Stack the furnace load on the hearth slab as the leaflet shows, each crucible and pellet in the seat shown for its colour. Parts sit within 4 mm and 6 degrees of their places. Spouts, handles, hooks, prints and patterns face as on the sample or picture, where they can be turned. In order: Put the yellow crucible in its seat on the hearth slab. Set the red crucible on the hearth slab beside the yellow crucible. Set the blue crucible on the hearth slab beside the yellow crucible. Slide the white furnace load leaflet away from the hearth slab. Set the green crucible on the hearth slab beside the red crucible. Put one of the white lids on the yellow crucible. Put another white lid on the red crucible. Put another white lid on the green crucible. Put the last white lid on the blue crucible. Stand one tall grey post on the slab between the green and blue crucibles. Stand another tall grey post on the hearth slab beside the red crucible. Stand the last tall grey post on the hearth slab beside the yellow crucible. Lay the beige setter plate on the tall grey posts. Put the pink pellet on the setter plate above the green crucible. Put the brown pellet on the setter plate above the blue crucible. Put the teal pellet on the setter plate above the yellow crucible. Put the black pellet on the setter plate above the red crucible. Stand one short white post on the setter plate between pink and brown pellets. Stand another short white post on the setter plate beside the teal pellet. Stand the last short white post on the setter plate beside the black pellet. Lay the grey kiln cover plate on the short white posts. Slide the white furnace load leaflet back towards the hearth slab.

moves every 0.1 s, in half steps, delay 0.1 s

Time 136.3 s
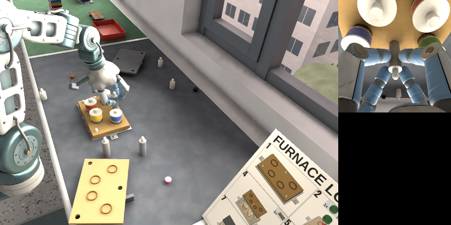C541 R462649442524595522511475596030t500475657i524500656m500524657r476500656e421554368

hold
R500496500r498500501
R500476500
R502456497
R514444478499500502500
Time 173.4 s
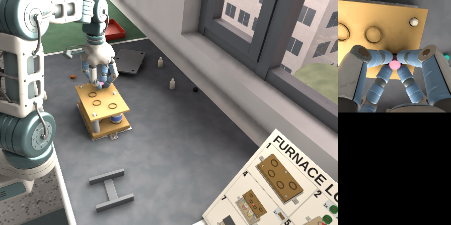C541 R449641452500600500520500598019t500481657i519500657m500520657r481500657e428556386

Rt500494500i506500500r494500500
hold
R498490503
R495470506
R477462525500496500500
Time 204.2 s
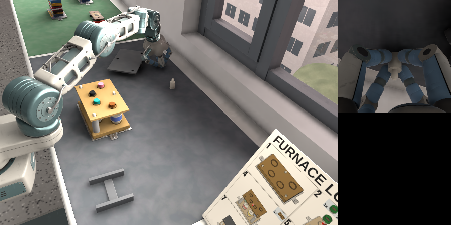C541 R501662531521591535465474590019t500481657i519500657m500519657r481500657e450597447

Rt500507497m500489495
hold
hold
R500476500
R498448496
R487420480500502500500
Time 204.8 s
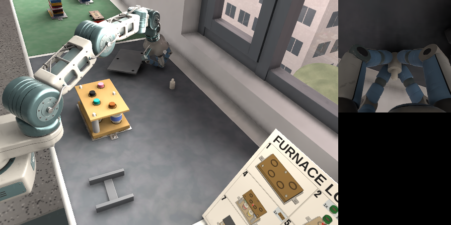C541 R501660531521591535465474590018t500482656i519500657m500519656r482500657e450597447

R475408459
R462410434500502500500i488500494m500488495
R449426415t500508496i486500493m500487494r514500493e473420405
R444446401499504502500t500509496i484500492m500485493r515500493
R443460393t500510495i483500491m500484492r516500492
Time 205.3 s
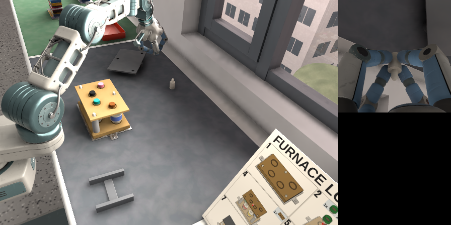C541 R493639519522591535466474590018t500482656i519500657m500518657r482500657e445579432

R442474390499504502500
R443482386499504502500
R445490382
R448496382499504502500
R448500382
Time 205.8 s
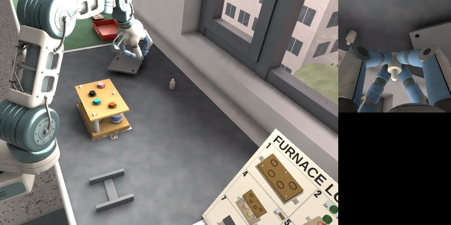C541 R479632489523591535469473591017t500482656i519500656m500518656r482500657e434562402

R448502382498504503500
R450502383
R454502384499502502500
R459504390
R470504403497502500500
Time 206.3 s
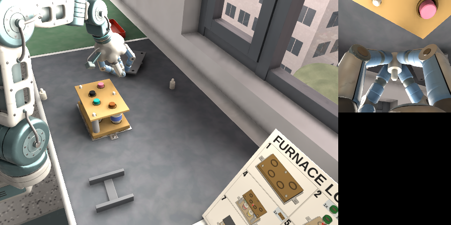C541 R465632459524591534472473592017t500482656i519500656m500518656r482500657e423554372

R485510429
R499514454
R504510478t500508497i486499493m501487494r513499494
Rt500506497i489499494m501490495r510499495
R501500498499500502500i489499494r510499495
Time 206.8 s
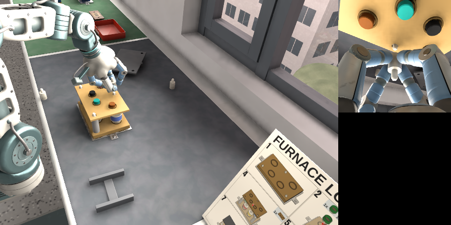C541 R462634442524591533473473592018t500482656i519500656m500518657r482500657e418553357

Rt500506497i489499494r511499495
Ri488499494m501490495r511499495
hold
R499504502498500503500
R502508501495500504500
